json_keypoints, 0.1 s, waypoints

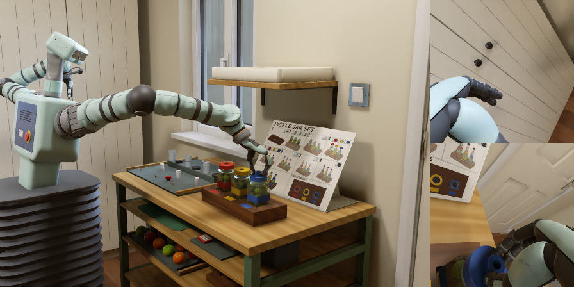R 478 -686 159, 0 0 -100, 54 -84 0, 15, tips 12 26 104, 20 55 105, 5 53 104. L 304 468 346, 0 -1 -100, -41 -91 1, 81, tips 13 10 103, 18 -89 104, 3 -90 105. Base. Camera -505 -1668 525, 62 76 -19, 77 -63 -1
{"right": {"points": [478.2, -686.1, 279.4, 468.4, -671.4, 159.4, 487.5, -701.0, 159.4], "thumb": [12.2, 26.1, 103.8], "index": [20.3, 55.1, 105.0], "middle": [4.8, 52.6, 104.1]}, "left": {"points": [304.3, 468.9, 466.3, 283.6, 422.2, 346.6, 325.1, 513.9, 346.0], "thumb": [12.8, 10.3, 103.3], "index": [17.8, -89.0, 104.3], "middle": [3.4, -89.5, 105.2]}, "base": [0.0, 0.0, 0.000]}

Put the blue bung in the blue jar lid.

{"right": {"points": [477.0, -685.1, 270.2, 472.1, -676.2, 150.2, 481.9, -695.0, 150.3], "thumb": [15.4, 50.2, 93.8], "index": [18.4, 41.3, 101.1], "middle": [4.6, 42.6, 99.1]}, "left": {"points": [304.9, 468.5, 465.9, 283.6, 422.5, 346.1, 325.8, 513.8, 345.8]}}
